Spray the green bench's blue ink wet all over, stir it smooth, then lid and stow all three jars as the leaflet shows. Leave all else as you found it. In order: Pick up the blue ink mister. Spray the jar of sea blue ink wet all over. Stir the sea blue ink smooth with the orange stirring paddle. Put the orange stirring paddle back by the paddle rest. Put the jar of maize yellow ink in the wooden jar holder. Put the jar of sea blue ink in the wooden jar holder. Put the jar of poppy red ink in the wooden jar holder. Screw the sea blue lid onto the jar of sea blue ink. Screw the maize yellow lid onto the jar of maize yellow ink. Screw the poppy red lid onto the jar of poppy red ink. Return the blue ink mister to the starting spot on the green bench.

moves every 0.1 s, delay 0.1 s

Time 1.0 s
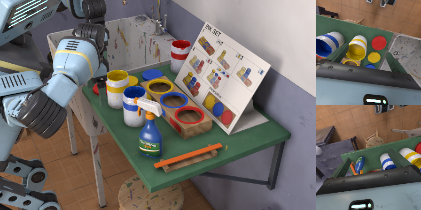C536 R449693532501600499455501589110e426660462 L440703608500600500455500590110e395662670

hold
R500497500 L500497500e503504500
R499491500e498491500 L499490500e507508500
R499483500e496483500 L499483500e508507499
R499476500500500499500e495478500 L500476500e508502496
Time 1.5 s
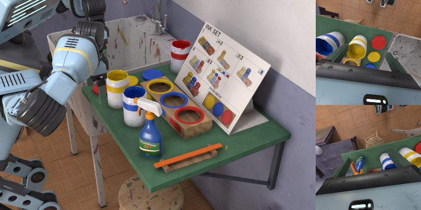C536 R449691532501600499455501589110e425658462 L440700608501600500456500590110e396663670

R500475500e496477500 L500476499501500499500e506497495
R500479499e497478500 L500479499e503493496
R500481499e496478500 L500480500e502492497
R500481500e496478500 L500481500e502492497
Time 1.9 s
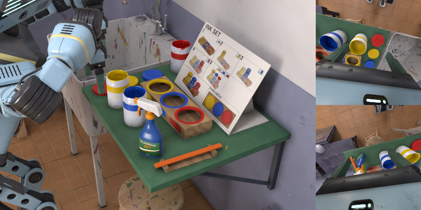C536 R449680532501600499455501589110e423649462 L440689608502600501455500590110e399662668

R500482501e497478500 L499483500e501492496
R500482501e497478500 L500483500e501493496
R501485500e498479500 L501486500500500501500e502496495
R502492500500500501500e499483499 Le502501496
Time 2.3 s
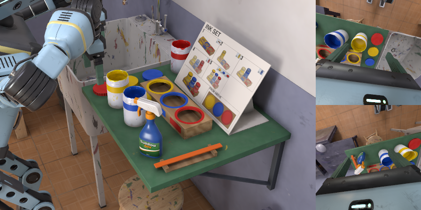C536 R449672532502600499455501589110e422639462 L440681608502600501455500590110e399659666

R501499501 L501500500499500501500
hold
R500500500 L500500501500500500500
hold
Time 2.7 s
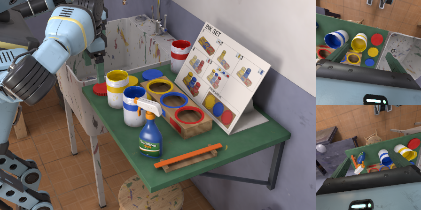C536 R449672532500600499455501589110e422634462 L441681608500600500455500589110e400659665

hold
R501500501
R508501503502504498500
R520504506505511495500
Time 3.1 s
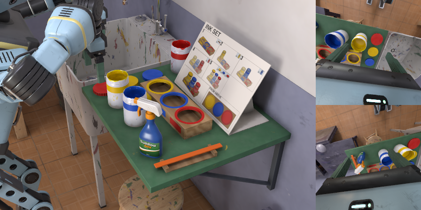C536 R450672532501600500456501590110e422634462 L440681608500600500455500590110e400659665

R535507509507517493500
R549510510510523490500
R561512510513527487500
R570513507515530485500
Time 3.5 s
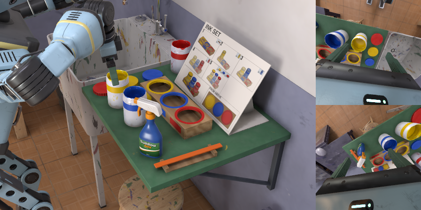C536 R467675536515598510482493598110e424635463 L440681608500600500455500590110e400659665

R576512501516532484500
R578512495516531483500
R576512491516528482500
R570511487515524483500
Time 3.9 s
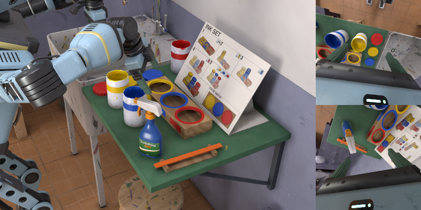C536 R499681536544588518522470593110e428638464 L440681608500600500455500590110e400659665

R560509485514520484500
R549507485512516486500
R537506487509511489500e504506499
R525504490507507492500e502504499
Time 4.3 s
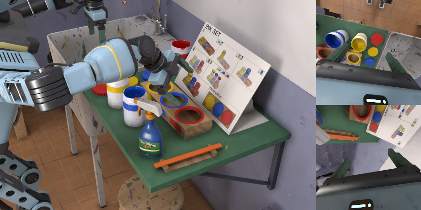C536 R523685529566573518537448577110e432642465 L440681608500600500455500590110e400659665

R514502494504504494500e501503499
R506502497
hold
hold
